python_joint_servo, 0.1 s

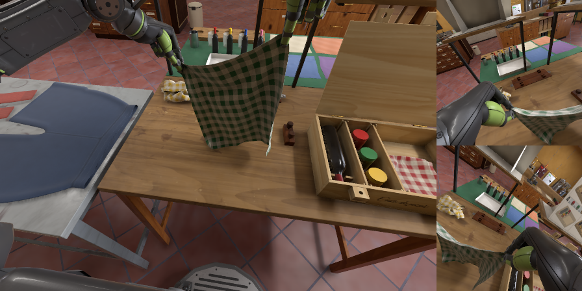R joints 125 24 -92 88 87 -90 70, 519 -68 375, 0 4 -100, 99 -12 -1, 0, tips 20 41 125, 19 51 126, 7 45 63, -10 43 56, -22 42 51. L joints 104 51 -86 93 86 -63 55, 577 184 271, 1 -39 -92, -100 -3 0, 0, tips 14 -40 125, 17 -52 126, 7 -45 63, -10 -43 56, -22 -42 51. Torso joints 364. Base. Head 8 50. Camera 99 12 529, 63 9 -77, 14 -99 0
right.servo_j([2.183, 0.422, -1.601, 1.528, 1.527, -1.566, 1.228])
right.gripper.move(0.000)
right.move_thumb(0.020, 0.041, 0.125)
right.move_index(0.019, 0.051, 0.126)
right.move_middle(0.007, 0.045, 0.063)
right.move_ring(-0.010, 0.043, 0.056)
right.move_little(-0.022, 0.042, 0.051)
left.servo_j([1.807, 0.886, -1.503, 1.630, 1.494, -1.105, 0.961])
left.gripper.move(0.000)
left.move_thumb(0.014, -0.040, 0.125)
left.move_index(0.017, -0.052, 0.126)
left.move_middle(0.007, -0.045, 0.063)
left.move_ring(-0.010, -0.043, 0.056)
left.move_little(-0.022, -0.042, 0.051)
torso.move(0.364)
base.move(0.000, 0.000, 0.000)
head.move(0.141, 0.873)

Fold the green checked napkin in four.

right.servo_j([2.169, 0.458, -1.612, 1.572, 1.513, -1.541, 1.288])
right.move_thumb(0.017, 0.060, 0.118)
right.move_index(0.020, 0.033, 0.117)
right.move_ring(-0.010, 0.044, 0.056)
right.move_little(-0.021, 0.042, 0.051)
left.servo_j([1.842, 0.850, -1.513, 1.560, 1.544, -1.133, 0.840])
left.move_thumb(0.017, -0.059, 0.118)
left.move_index(0.020, -0.034, 0.118)
left.move_little(-0.021, -0.041, 0.051)
head.move(0.142, 0.873)
